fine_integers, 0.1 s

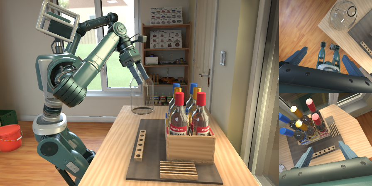R 326 -478 363, 37 -30 -88, -62 -78 0, 80. L 388 151 460, 0 0 -100, 0 -100 0, 110. Base. Camera 30 -1167 509, 36 89 -26, 92 -38 -3
32571,-47775,36316,27341,-9583,6909,8036,38812,15139,45984,31412,7,24,11000,0,0,0

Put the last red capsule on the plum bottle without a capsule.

done
